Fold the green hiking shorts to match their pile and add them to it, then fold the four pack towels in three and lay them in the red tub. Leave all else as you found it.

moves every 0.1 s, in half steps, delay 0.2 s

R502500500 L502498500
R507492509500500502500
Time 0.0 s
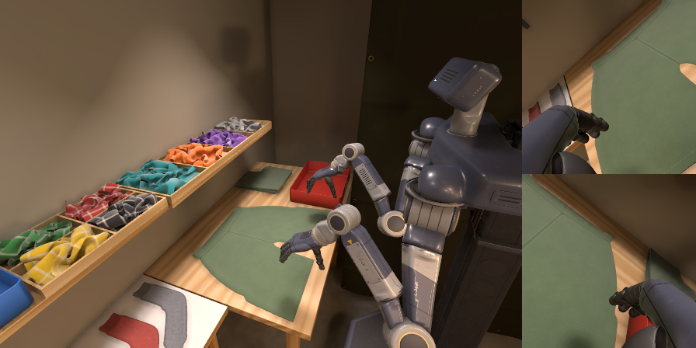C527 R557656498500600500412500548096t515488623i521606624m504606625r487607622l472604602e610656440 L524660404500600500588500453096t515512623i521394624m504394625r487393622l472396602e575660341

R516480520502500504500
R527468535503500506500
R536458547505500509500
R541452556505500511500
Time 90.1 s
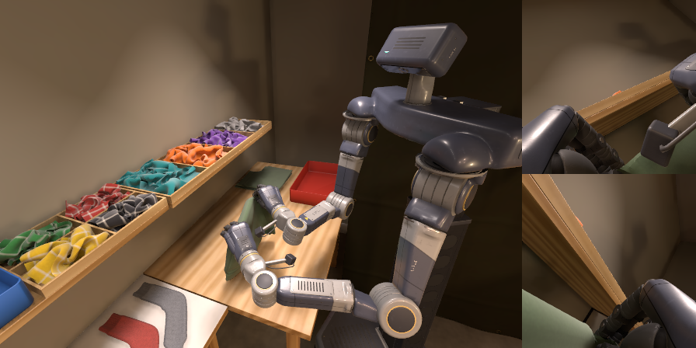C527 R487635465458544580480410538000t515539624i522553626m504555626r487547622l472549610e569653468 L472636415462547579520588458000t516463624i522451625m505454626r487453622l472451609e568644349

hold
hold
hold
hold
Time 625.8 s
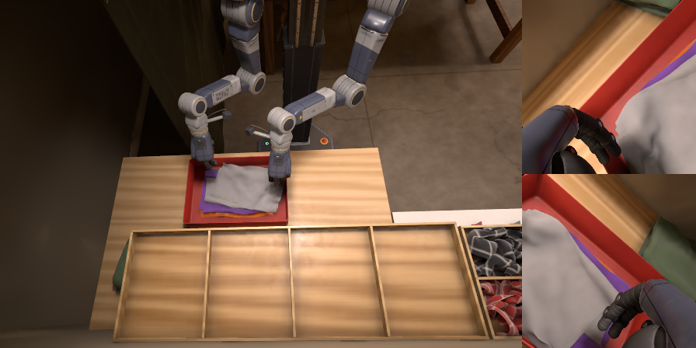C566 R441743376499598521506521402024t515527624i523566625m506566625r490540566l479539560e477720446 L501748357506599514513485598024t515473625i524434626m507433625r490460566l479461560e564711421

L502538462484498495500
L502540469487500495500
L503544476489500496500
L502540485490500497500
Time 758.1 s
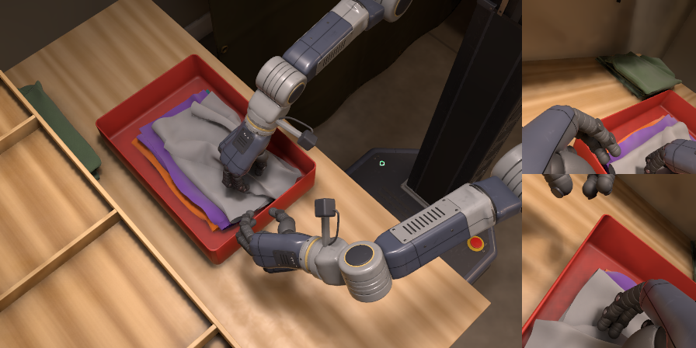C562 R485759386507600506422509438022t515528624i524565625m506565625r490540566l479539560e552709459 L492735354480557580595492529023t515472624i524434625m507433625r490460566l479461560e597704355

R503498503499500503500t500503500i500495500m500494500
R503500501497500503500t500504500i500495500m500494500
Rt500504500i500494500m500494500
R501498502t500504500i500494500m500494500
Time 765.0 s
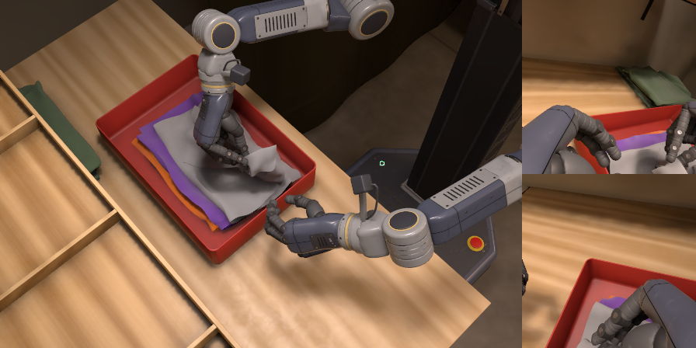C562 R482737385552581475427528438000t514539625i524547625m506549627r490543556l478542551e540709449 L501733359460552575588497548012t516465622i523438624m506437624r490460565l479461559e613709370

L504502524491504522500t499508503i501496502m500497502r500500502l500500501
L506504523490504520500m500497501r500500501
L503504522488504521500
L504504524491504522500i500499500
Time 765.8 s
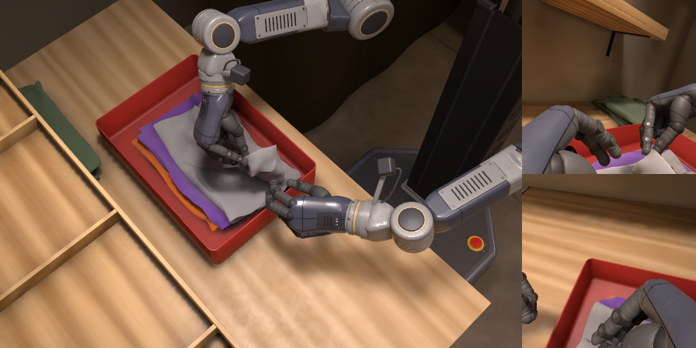C562 R482737385552581475427528438000t514539625i524547625m506549627r490543556l478542551e540709449 L502735369447549569585534541020t515471625i524436626m506435625r490460566l479461559e619709376

L503504522491504522500
L503504522488504521500
L503502522490504520500
L503502520492504520500
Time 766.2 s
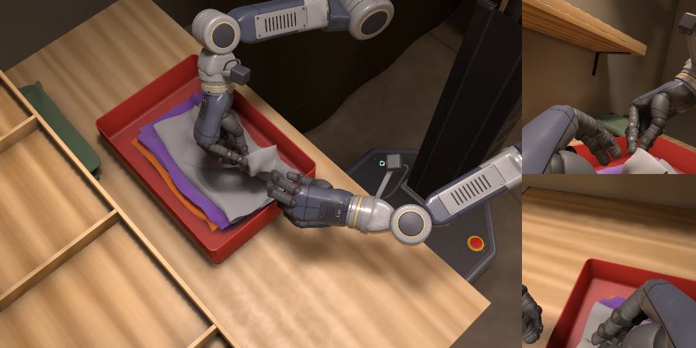C562 R482737385552581475427528438000t514539625i524547625m506549627r490543556l478542551e540709449 L502736374442545567579550535020t515471625i524436626m506435625r490460566l479461559e620709376

L503502516493502515500
L503502509495502510500
L502500506498502505500
L501500502499500503500
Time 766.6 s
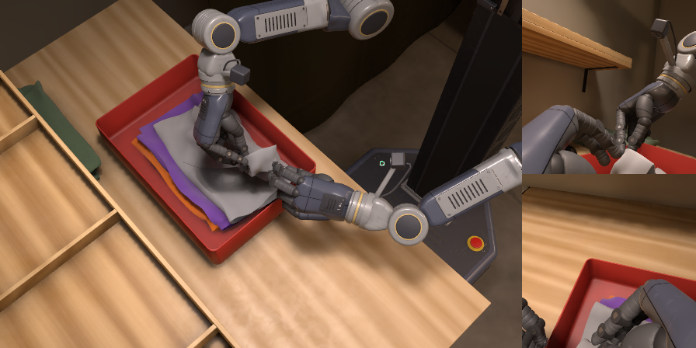C562 R482737385552581475427528438000t514539625i524547625m506549627r490543556l478542551e540709449 L502736377438542566573561530020t515471625i524436626m506435625r490460566l479461559e620709376

hold
L503498501
L503498501
L500504500
L498510501
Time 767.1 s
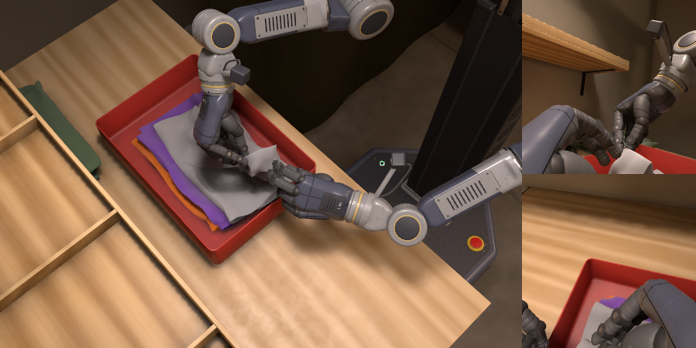C562 R482737385552581475427528438000t514539625i524547625m506549627r490543556l478542551e540709449 L502736377438542566573562530020t515471625i524436626m506435625r490460566l479461559e620709376

L495516504
L492520507
L487514513
L482508517
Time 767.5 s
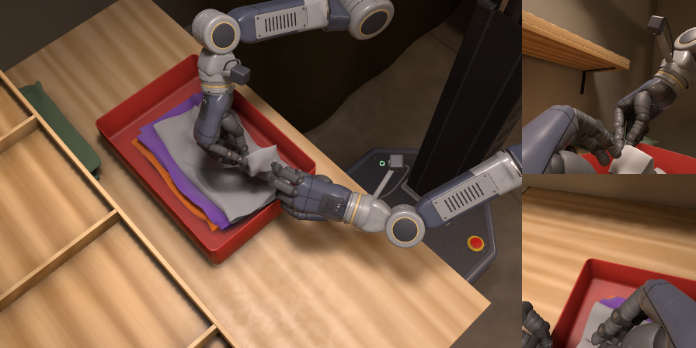C562 R482737385552581475427528438000t514539625i524547625m506549627r490543556l478542551e540709449 L501739378438542566573562530020t515471625i524436626m506435625r490460566l479461559e617709374

L483504519
L486500520
L489498517
L492498513
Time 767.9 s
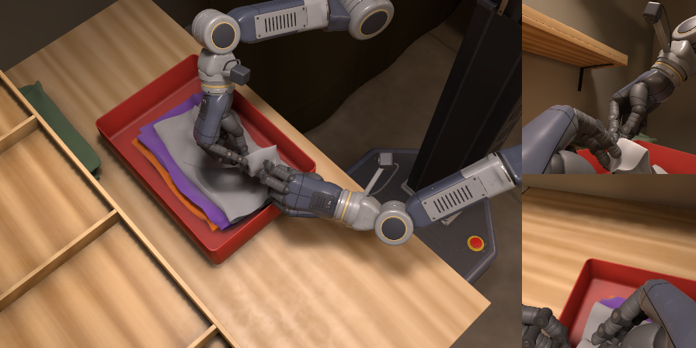C562 R482737385552581475427528438000t514539625i524547625m506549627r490543556l478542551e540709449 L497741381438542566573562530020t515471625i524436626m506435625r490460566l479461559e615709372

hold
hold
hold
hold
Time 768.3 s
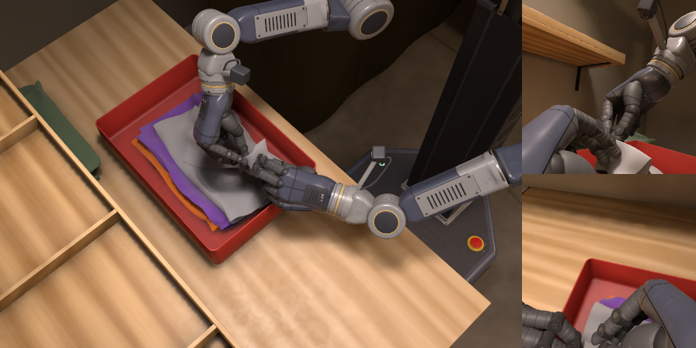C562 R482737385552581475427528438000t514539625i524547625m506549627r490543556l478542551e540709449 L495741384438542566573562530020t515471625i524436626m506436625r490460566l479461559e614709371

hold
L500498500t500494500i500506500m500505500
L496496501
L496494501t500494500i500506500m500505500
L496494501t500494500i500506500m500505500
L496494499t500495500i500506500m500505500
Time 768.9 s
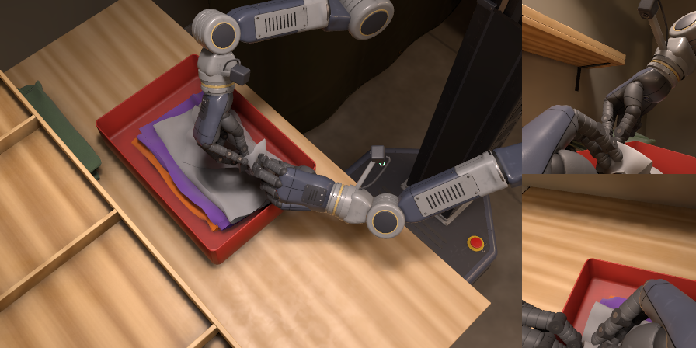C562 R482737385552581475427528438000t514539625i524547625m506549627r490543556l478542551e540709449 L494740384438542566573562530009t515465625i524442626m506440625r490460566l479461559e614709371

L498494501t500494500i500507500m500505500
Lt500494500i500507499m500505500
Lt500493499i500507498m500506499
Lt500492499m500506499
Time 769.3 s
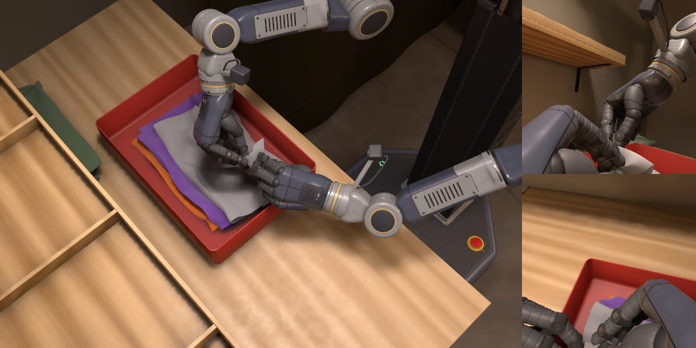C562 R482737385552581475427528438000t514539625i524547625m506549627r490543556l478542551e540709449 L493739384438542566573562530000t515462626i525448626m506446626r490460566l479461559e613709371

Lt501496499m500507499
Lt501487495i497504498m499505497
Lt503470487i495512495m498513492r500500498l500500498
L500498500t506456476i493519491m497519487r500500497l501500497
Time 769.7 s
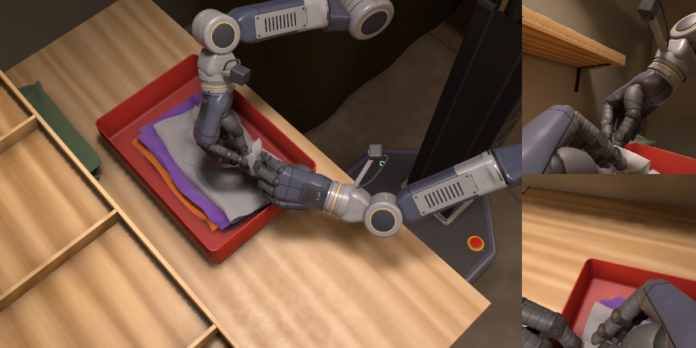C562 R482737385552581475427528438000t514539625i524547625m506549627r490543556l478542551e540709449 L493739384438542566573562530000t515461626i525452625m507449627r490460566l479461559e613709371

Lt507455473i492521489m499521486r500500497
Lr500500497l501499497
L503500501r500500497
Lr500500497l500500498
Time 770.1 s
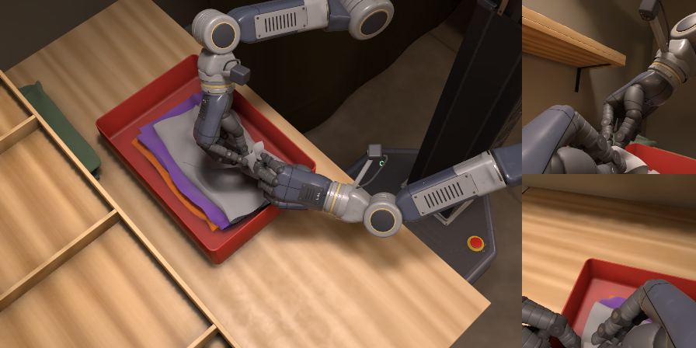C562 R482737385552581475427528438000t514539625i524547625m506549627r490543556l478542551e540709449 L493739383438542566573562530000t515454624i524453625m506449625r490460562l479460556e613709371

Lr500500497l500500498
Ll500500498
Lr500499497l500499498
Ll500499498
hold
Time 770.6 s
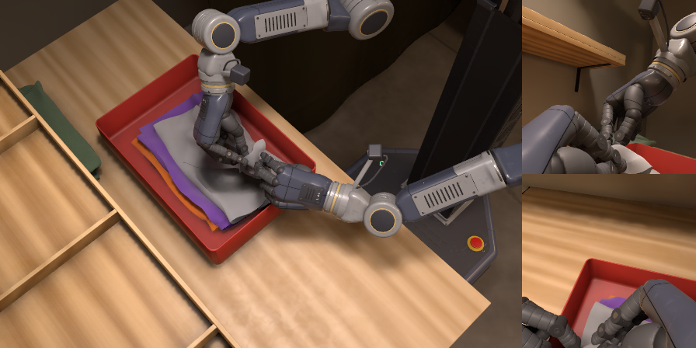C562 R482737385552581475427528438000t514539625i524547625m506549627r490543556l478542551e540709449 L493739384438542566573562530000t515453624i524453625m506450625r490460559l479460553e613709371

Lt507461475r499499499
L506500498t505468481i495514493m499515490r499499501l500500501
L509500497t502491494i499501498m500500497r500500503l501502502
L512500498t501515500i500486500m501487500r500501508l500501505
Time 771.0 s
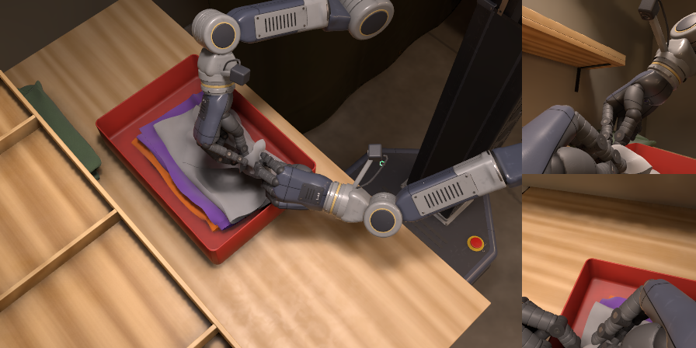C562 R482737385552581475427528438000t514539625i524547625m506549627r490543556l478542551e540709449 L493739383438542566573562530000t514453624i524452625m506450625r490459557l478459552e613709371

L512500498t501521501i501483501m501484500l500501504
L511500496t501525502i501483500m501484501
L511500496t500514501i499490500m500492501r500500502l500500502
L512500498t500503501i499497500m500499501r500500502
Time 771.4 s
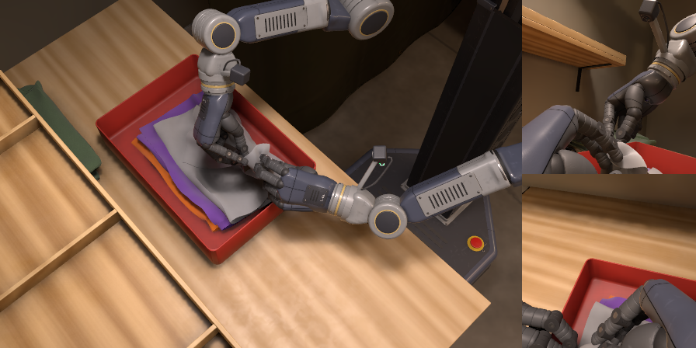C562 R482737385552581475427528438000t514539625i524547625m506549627r490543556l478542551e540709449 L495740383437542566573562530020t515471624i524436625m506434625r490460564l478460556e615709372

L512500498l501500502
L509500497t500497500i500502500
hold
Ll500500501
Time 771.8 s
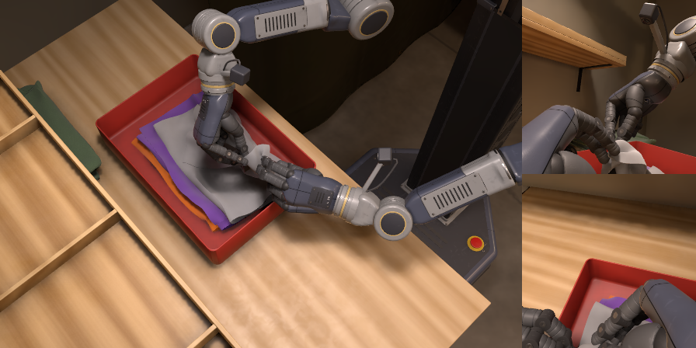C562 R482737385552581475427528438000t514539625i524547625m506549627r490543556l478542551e540709449 L498740382437542566573562530025t515474625i523433625m506433626r490460566l479461558e616709373

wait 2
L505496496
L507492489
L511490483
L516488478
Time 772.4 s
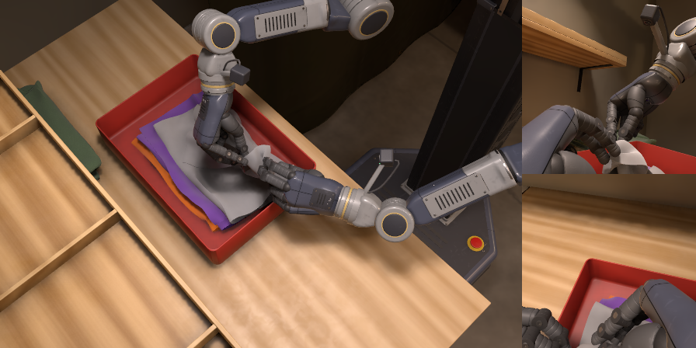C562 R482737385552581475427528438000t514539625i524547625m506549627r490543556l478542551e540709449 L498739381438542566573562530024t515472624i524434625m506433626r490460566l479461559e617709373

L519486474
L521484476
L522486478
L521488480
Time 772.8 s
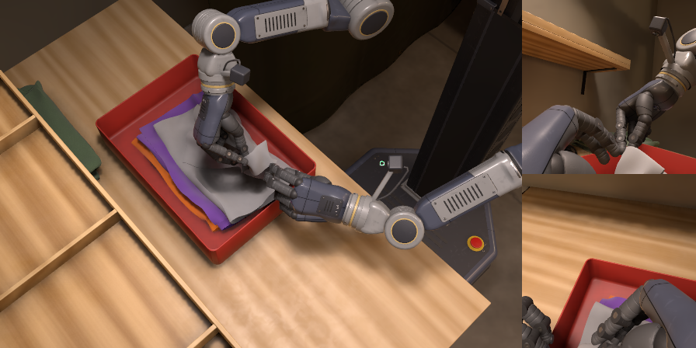C562 R482737385552581475427528438000t514539625i524547625m506549627r490543556l478542551e540709449 L502737375437542566573562530024t515472624i524434625m506433626r490460566l479461559e619709375

L516490484
L511492490
L507494495
hold
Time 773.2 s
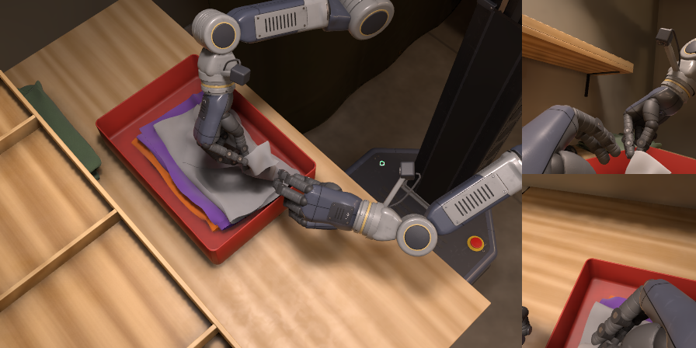C562 R482737385552581475427528438000t514539625i524547625m506549627r490543556l478542551e540709449 L505735372437542566573562530024t515472624i524434625m506433626r490460566l479461559e620709377

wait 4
Lt500504501i500494502m500504497
Lt500516502i498481503m499516486
Lt500530501i497470501m499523467
Lt500533498i494469497m499516462
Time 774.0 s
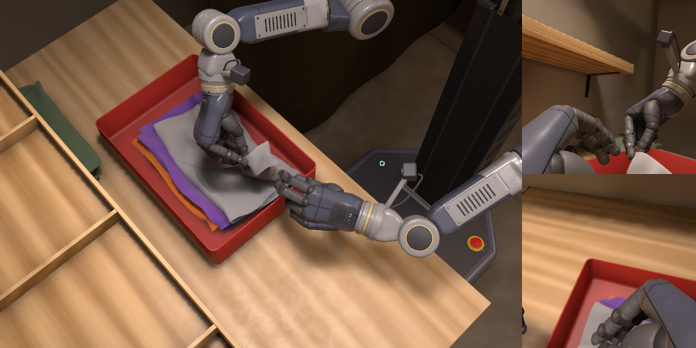C562 R482737385552581475427528438000t514539625i524547625m506549627r490543556l478542551e540709449 L505734371438542566573562530029t515478625i523426627m506440620r490460566l479461559e620709377

Lt500524497i494480496m501506470
Li495491497m501501485
Lm501502493
Lm500500495
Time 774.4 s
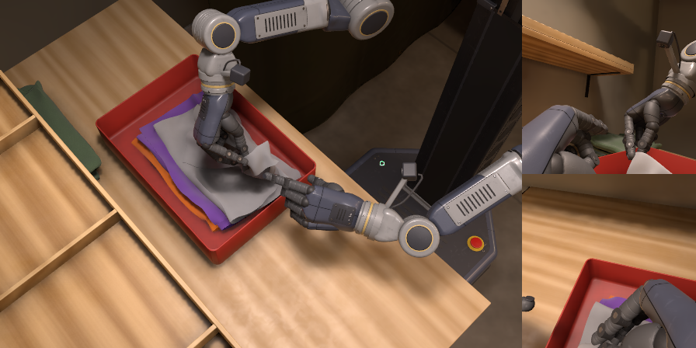C562 R482737385552581475427528438000t514539625i524547625m506549627r490543556l478542551e540709449 L505734371438542566573562530069t515511623i516396624m506457580r490460566l479461559e620709377

Lt500493501i499504501m500499496
Lt500484501i500511501
L503500501499500503500t500485501i500512501
L501500504497498503500t500488500i500512500
